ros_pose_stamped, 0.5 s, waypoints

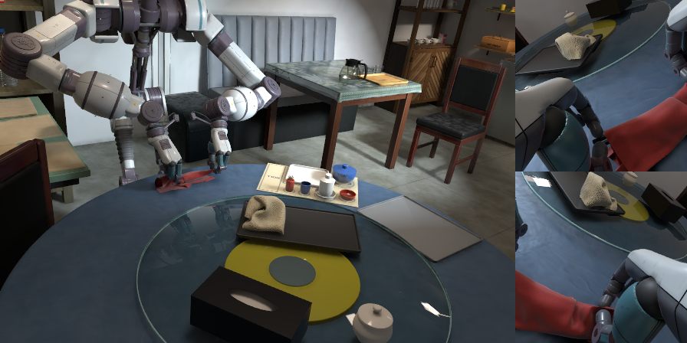R 665 -98 36, -7 9 -99, 100 7 -6, 0, tips 24 48 134, 27 68 136, 9 56 79. L 643 82 31, 1 -15 -99, -100 -3 -1, 0, tips 24 -42 134, 28 -70 134, 9 -55 79. Base. Camera 2048 -608 794, -76 48 -43, 49 86 9
right_pose: {position: {x: 0.6648, y: -0.0979, z: 0.0358}, orientation: {x: -0.683, y: -0.728, z: -0.010, w: 0.057}}
right_gripper: {position: 0.0000}
right_thumb: {thumb_x: 0.0242, thumb_y: 0.0483, thumb_z: 0.1339}
right_index: {index_x: 0.0272, index_y: 0.0683, index_z: 0.1363}
right_middle: {middle_x: 0.0087, middle_y: 0.0559, middle_z: 0.0787}
left_pose: {position: {x: 0.6429, y: 0.0817, z: 0.0308}, orientation: {x: 0.714, y: -0.696, z: 0.057, w: 0.051}}
left_gripper: {position: 0.0001}
left_thumb: {thumb_x: 0.0245, thumb_y: -0.0423, thumb_z: 0.1336}
left_index: {index_x: 0.0277, index_y: -0.0704, index_z: 0.1341}
left_middle: {middle_x: 0.0088, middle_y: -0.0551, middle_z: 0.0792}
base: {forward: 0.0000, left: 0.0000, turn_left: 0.000}

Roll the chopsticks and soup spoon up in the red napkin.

right_pose: {position: {x: 0.6388, y: -0.0993, z: 0.0479}, orientation: {x: -0.682, y: -0.729, z: -0.027, w: 0.042}}
right_gripper: {position: 0.0006}
right_thumb: {thumb_x: 0.0251, thumb_y: 0.0551, thumb_z: 0.1308}
right_index: {index_x: 0.0284, index_y: 0.0615, index_z: 0.1330}
right_middle: {middle_x: 0.0087, middle_y: 0.0559, middle_z: 0.0786}
left_pose: {position: {x: 0.6260, y: 0.0802, z: 0.0426}, orientation: {x: 0.713, y: -0.697, z: 0.057, w: 0.052}}
left_gripper: {position: 0.0000}
left_thumb: {thumb_x: 0.0251, thumb_y: -0.0476, thumb_z: 0.1310}
left_index: {index_x: 0.0276, index_y: -0.0676, index_z: 0.1331}
left_middle: {middle_x: 0.0088, middle_y: -0.0552, middle_z: 0.0790}
base: {forward: 0.0001, left: 0.0001, turn_left: 0.000}
